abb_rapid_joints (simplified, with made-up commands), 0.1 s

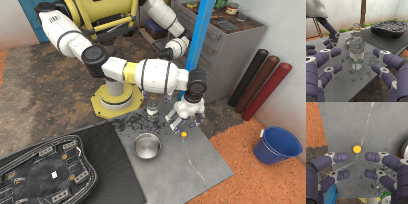R joints 85 2 -79 40 -103 92 -35, 933 -91 66, 0 0 -100, -32 -95 0, 44, tips 29 -35 211, 29 34 210, -29 35 211, -29 -35 210. L joints 45 33 -65 118 -155 36 -60, 695 -94 120, 54 -78 -31, -82 -57 0, 100, tips 29 62 234, 29 -64 234, -29 -64 234, -29 63 234. Torso joints 411. Camera 1187 -604 868, -47 47 -75, 67 74 4
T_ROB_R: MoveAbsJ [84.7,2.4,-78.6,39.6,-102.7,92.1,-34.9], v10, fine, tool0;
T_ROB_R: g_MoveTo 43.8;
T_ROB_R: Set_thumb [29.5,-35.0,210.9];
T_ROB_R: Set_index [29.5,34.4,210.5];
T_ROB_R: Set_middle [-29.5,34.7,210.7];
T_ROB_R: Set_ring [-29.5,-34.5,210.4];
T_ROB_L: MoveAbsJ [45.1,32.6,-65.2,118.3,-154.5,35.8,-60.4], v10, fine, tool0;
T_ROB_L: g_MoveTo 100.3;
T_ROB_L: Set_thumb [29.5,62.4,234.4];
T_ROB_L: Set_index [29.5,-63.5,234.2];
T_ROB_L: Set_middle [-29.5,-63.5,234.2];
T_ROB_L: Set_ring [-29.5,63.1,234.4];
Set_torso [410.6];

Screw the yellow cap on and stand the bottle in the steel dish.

T_ROB_R: MoveAbsJ [84.1,2.3,-78.8,39.4,-102.8,91.4,-35.1], v60, fine, tool0;
T_ROB_R: g_MoveTo 44.0;
T_ROB_R: Set_thumb [29.5,-35.1,210.8];
T_ROB_R: Set_index [29.5,34.6,210.5];
T_ROB_R: Set_middle [-29.5,35.0,211.1];
T_ROB_R: Set_ring [-29.5,-34.7,210.4];
T_ROB_L: MoveAbsJ [45.4,30.5,-65.6,115.7,-154.9,35.4,-60.8], v150, fine, tool0;
T_ROB_L: g_MoveTo 92.4;
T_ROB_L: Set_thumb [29.5,61.4,234.4];
T_ROB_L: Set_index [29.5,-62.5,234.2];
T_ROB_L: Set_middle [-29.5,-62.5,234.2];
T_ROB_L: Set_ring [-29.5,62.1,234.4];
